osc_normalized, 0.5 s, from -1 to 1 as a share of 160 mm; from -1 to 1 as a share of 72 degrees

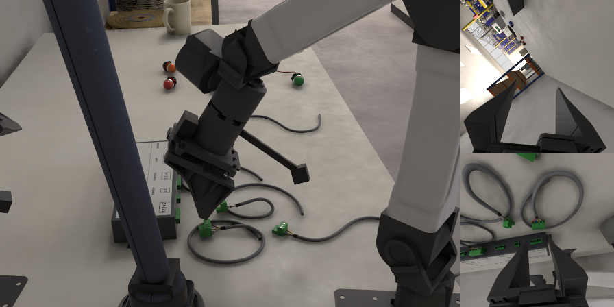R 210 -24 897, -8 52 -85, -99 -15 0, 39. L 268 300 960, 96 -7 -27, -12 76 -63, 75. Camera -453 -134 1346, 87 9 -48, 9 -100 -3

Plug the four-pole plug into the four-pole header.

[0.623, 0.083, 0.186, 0.010, -0.002, 0.001, -0.05, 0.000, 0.000, 0.000, 0.000, 0.000, 0.000, -1.00]
